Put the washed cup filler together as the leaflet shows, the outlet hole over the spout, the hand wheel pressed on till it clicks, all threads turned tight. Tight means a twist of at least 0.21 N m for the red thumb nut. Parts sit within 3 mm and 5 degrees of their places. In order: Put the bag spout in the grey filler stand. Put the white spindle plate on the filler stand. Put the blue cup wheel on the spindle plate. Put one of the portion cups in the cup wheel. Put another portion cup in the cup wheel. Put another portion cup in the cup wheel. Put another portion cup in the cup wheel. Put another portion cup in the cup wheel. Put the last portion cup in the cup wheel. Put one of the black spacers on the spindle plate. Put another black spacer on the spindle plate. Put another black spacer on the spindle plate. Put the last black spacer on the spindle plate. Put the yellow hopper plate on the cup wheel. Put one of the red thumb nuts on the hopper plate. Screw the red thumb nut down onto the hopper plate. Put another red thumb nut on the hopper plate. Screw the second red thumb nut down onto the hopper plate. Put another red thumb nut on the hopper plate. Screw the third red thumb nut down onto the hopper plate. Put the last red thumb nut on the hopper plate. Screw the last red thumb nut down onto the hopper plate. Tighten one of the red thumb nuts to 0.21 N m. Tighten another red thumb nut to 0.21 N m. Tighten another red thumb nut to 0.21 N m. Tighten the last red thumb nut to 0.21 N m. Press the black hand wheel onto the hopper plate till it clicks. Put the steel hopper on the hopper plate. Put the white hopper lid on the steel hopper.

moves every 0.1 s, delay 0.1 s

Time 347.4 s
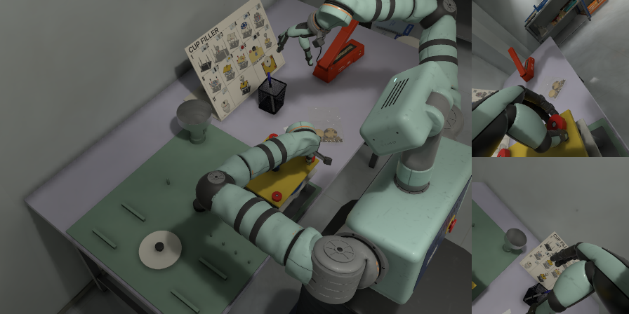C551 R538700500500600499422500563081t513490603i518589604m503590605e627672504 L551765463499600499454499411020t516478604i519445605m504447604e486709394

L502498498501531500500
L502498498501520500500
hold
hold
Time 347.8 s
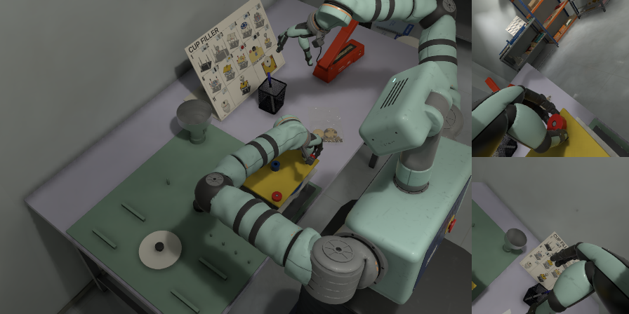C551 R537700500500600499422500563081t513490603i518589604m503590605e627672504 L551765463500600500427500431019t516477604i521445605m504447604e486710393

Lt492471488
L502498498500505500500
L501499498499521501500
L502498498500534501500
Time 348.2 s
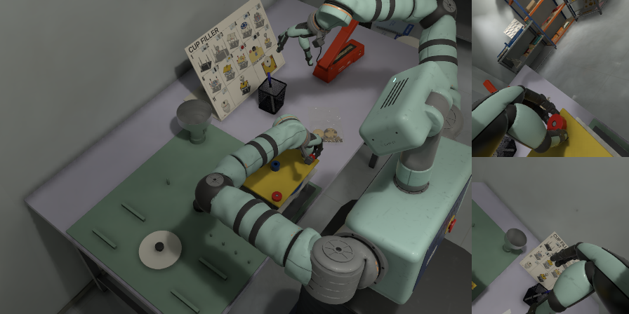C551 R537700500500600499422500563081t513490603i518589604m503590605e627672504 L551765463500600500423500436019t515477604i521445605m504447604e486711393

L502498498501526500500t491472487
L502498497500512499500
L502498497500504500500
hold
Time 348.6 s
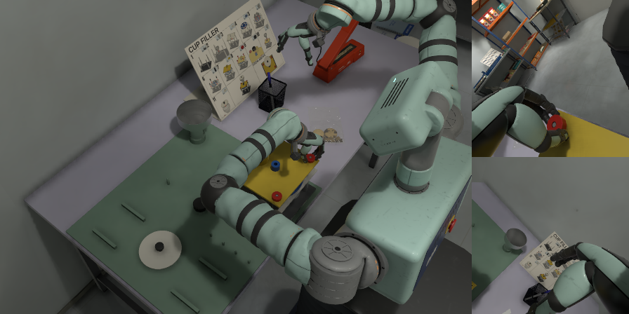C551 R538700500500600499422500563081t513490603i518589604m503590605e627672504 L552765462501600500408500461019t516478604i520447605m504447604e489715396

Lt490471487i498514495
L500499499500504501500
L500499499500520501500
L500499499500534501500
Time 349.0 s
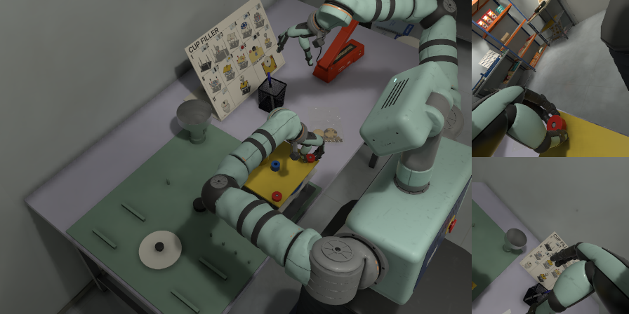C551 R538700500500600499422500563081t513490603i518589604m503590605e627672504 L552765462500600500406500466019t516478604i521447605m504447604e489715396

L500498500501527500500
hold
L500499499500504501500
hold
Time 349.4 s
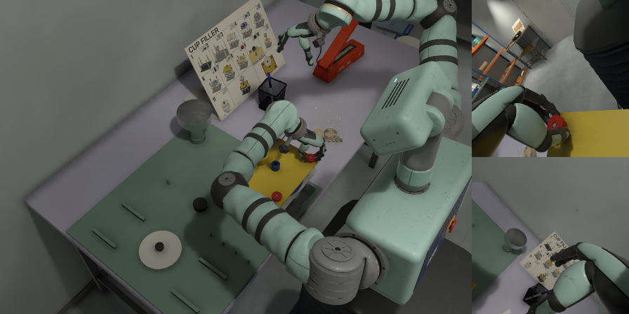C551 R538700500500600499422500563081t513490603i518589604m503590605e627672504 L552765462501600500400501494018t519477604i521446605m504448604e494718400

hold
R502501502 Lt491477491i498511496m500507497
R505505505 Lt495492498i499504499m501502499
R508514511 Lt500501500i500499500m500499500
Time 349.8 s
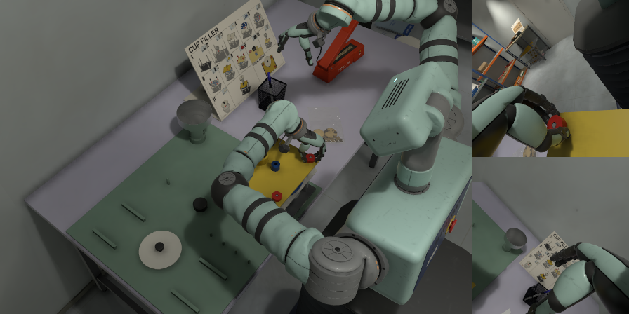C551 R538701501500600499422500563081t513490603i518589604m503590605e627672504 L552765462501600500400501494018t520477604i520446605m504448604e494718400

R511523516500499500500 Lt499502500
R514532519500496500500 Lt498502500i500499500m500498500
R515534520500495500500 Lt497502500i500498500m500497500
R510521512500497500500 Lt496505500i500493500m500493500e502508500
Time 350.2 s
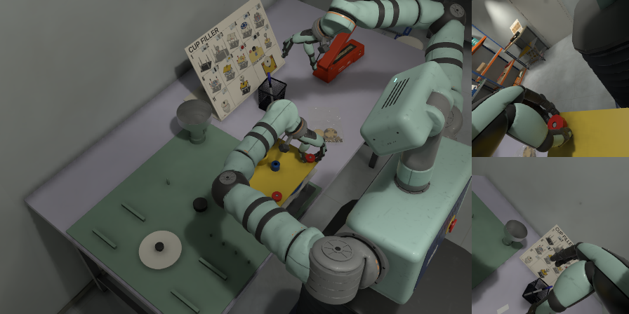C551 R543713509500600499420500560081t513490603i518589604m503590605e635677504 L552765463500600500400500495022t522480604i520444605m504446604e494718400

R503506503 Lt493509501i500490500m501489501e504515499
R502506503500499500500 Lt491509501i500493500m501492501e504514499
R508521512500497500500 Lt494504501
R514536520500495500500 Lt498500500m501498500
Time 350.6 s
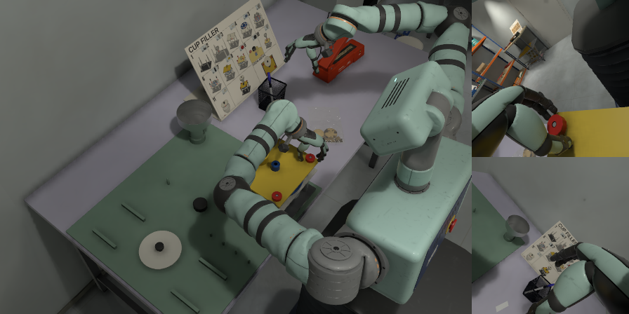C551 R545720513500600499418500557081t513490603i518589604m503590605e639679504 L552765462500600500400500496040t514488605i521435606m505436605e495722400

R517541523500494500500 L501498500
R516541522501494500500
R513538520501495500500 L500498498t500499500
R511533516500497500500 L499496497
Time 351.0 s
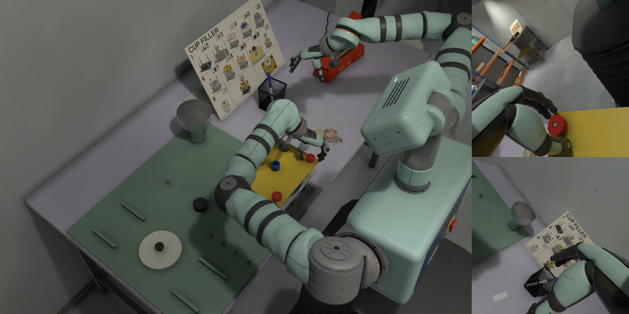C551 R552738523500600499413501550081t513490603i518589604m503590605e645684503 L552765463500600500400500496040t513487605i521435606m505435605e495722400

R508525510 L499494498
R505516505 L500491499
R502506501 L501490499
L501491498500493500500
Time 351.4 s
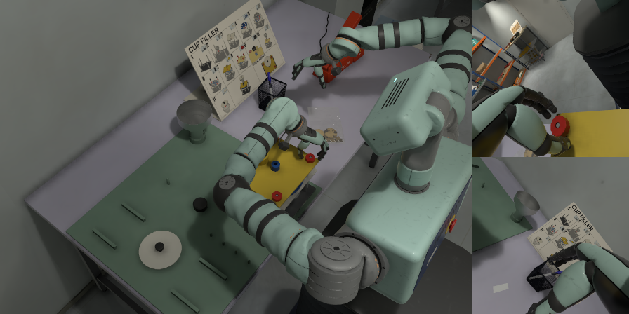C551 R555749528500600499412501548081t513490603i518589604m503590605e646686503 L552762463500600500400500496039t513487605i521435606m505435605e495721400

L500494498500476500500e486493489
L500498498500462500500
L500499498500457500500
L500498498500457500500
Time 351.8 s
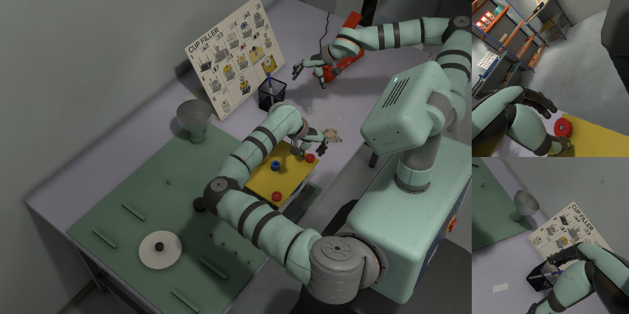C551 R555749528500600499412501548081t513490603i518589604m503590605e646687503 L552761463499600499410499456039t513487605i521435606m505435605e489718396

R501498499 L501498498500458499500e492482494
L501499499500457499500
L500499499500457500500
L500498499500457500500
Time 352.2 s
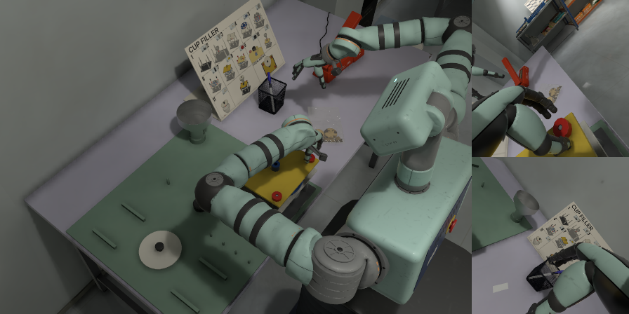C551 R555748528500600499412501548081t513490603i518589604m503590605e646686503 L552761463500600498455499411039t513487605i521435605m505435605e486710393

L501498499500456500500e514493516
L501498498500456500500
L500498498500457501500
L499495500500464501500
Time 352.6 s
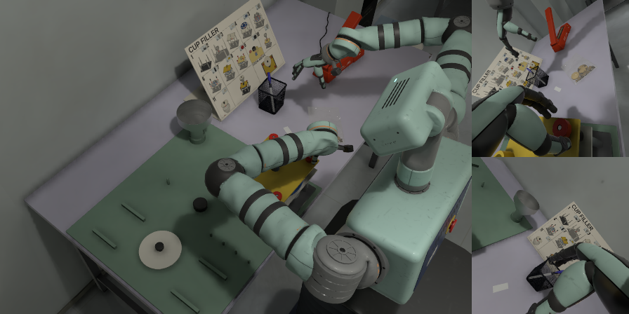C551 R555748528500600499412501548081t513490603i518589604m503590605e646686503 L552761462502600499519498402039t513487605i521435606m505435605e491705399

L496488503500480501500
L492483505500491501500
L486484508500491500500
L484487509500487500500
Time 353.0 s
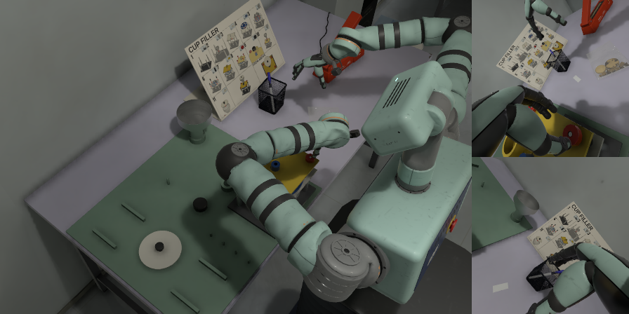C551 R555748528500600499412501548081t513490603i518589604m503590605e646686503 L549756465501600499547499412039t513487605i521435605m505435605e497698404

L485490510500483501500
L487493510500482501500
L487494510500482501500
L487495509500481500500
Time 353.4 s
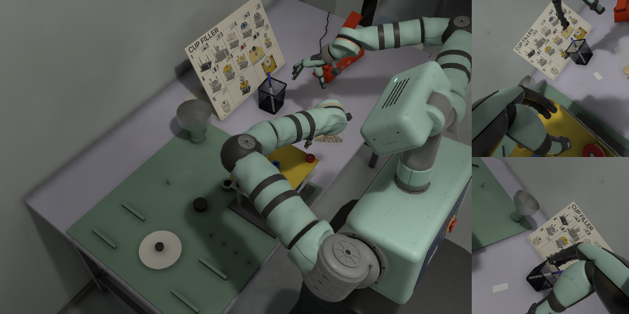C551 R555748528500600499412501548081t513490603i518589604m503590605e646686503 L542752470501600499567499426039t513487605i521435605m505435605e500692406

L486496509500481500500
L485497509500482501500
L486498509500482501500
L486499509500481500500
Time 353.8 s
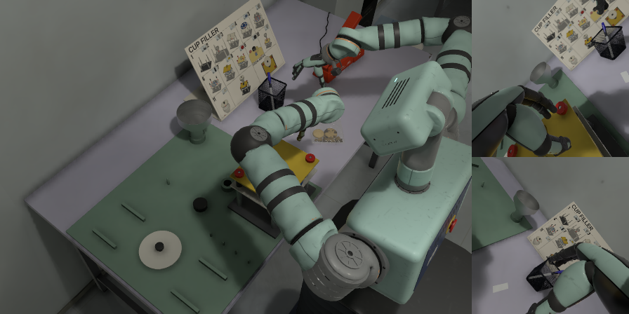C551 R555748528500600499412501548081t513490603i518589604m503590605e646686503 L536752475501600499586498448039t513487605i521435605m505435605e506689409

L487499510501481500500
L486501510501482501500
L485504510500483501500
L486507509500486500500
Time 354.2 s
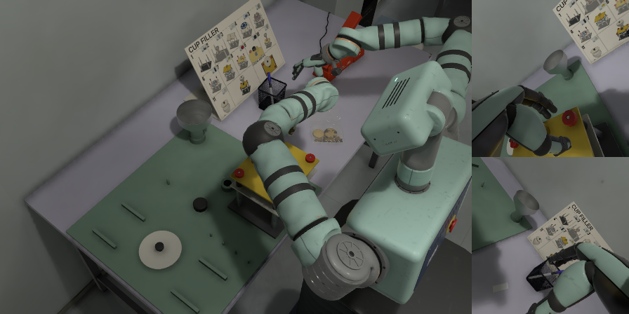C551 R555748528500600499412501548081t513490603i518589604m503590605e646686503 L530753480501600499597499474039t513487605i521435605m505435605e512689412

L489512507
L493512504
L497505500501500501500
L500500498
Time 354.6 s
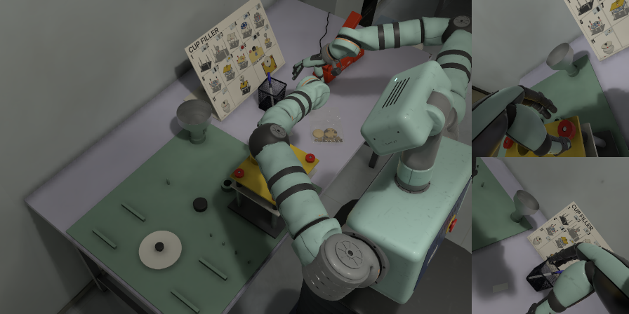C551 R555749528500600499412501548081t513490603i518589604m503590605e646686503 L526758483501600499599498484039t513487605i521435606m505435605e516694414

hold
hold
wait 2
R500497498
R500496497
